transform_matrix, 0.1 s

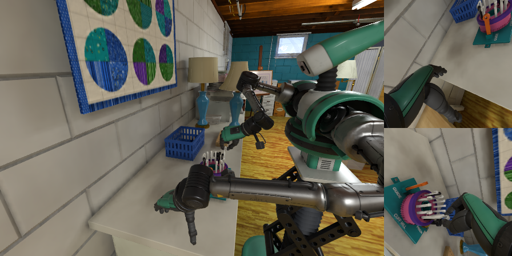R 369 57 188, 22 -48 -85, 96 24 12, 1, tips 15 35 124, 16 56 126, 7 45 63, -10 43 55, -22 42 51. L 445 456 136, 0 1 -100, -77 63 1, 96, tips 15 17 120, 21 -111 122, 4 -112 123, -12 -112 118, -28 -109 99. Base. Camera 303 800 548, 28 -90 -34, -96 -29 -1
right matrix: -0.152 0.963 0.224 0.369 0.845 0.244 -0.476 0.057 -0.512 0.117 -0.851 0.188; gripper: 0.001; thumb: 0.015 0.035 0.124; index: 0.016 0.056 0.126; middle: 0.007 0.045 0.063; ring: -0.010 0.043 0.055; little: -0.022 0.042 0.051
left matrix: -0.635 -0.773 0.002 0.445 -0.773 0.635 0.011 0.456 -0.010 0.005 -1.000 0.136; gripper: 0.096; thumb: 0.015 0.017 0.120; index: 0.021 -0.111 0.122; middle: 0.004 -0.112 0.123; ring: -0.012 -0.112 0.118; little: -0.028 -0.109 0.099
base: 0.000 0.000 0.000

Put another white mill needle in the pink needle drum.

right matrix: -0.151 0.962 0.226 0.369 0.842 0.245 -0.480 0.057 -0.517 0.118 -0.848 0.186; gripper: 0.000; thumb: 0.016 0.047 0.120; index: 0.018 0.044 0.122; middle: 0.007 0.044 0.062; ring: -0.011 0.044 0.055; little: -0.022 0.041 0.051
left matrix: -0.635 -0.773 0.002 0.445 -0.773 0.635 0.011 0.455 -0.010 0.005 -1.000 0.136; middle: 0.004 -0.111 0.123; ring: -0.013 -0.112 0.119
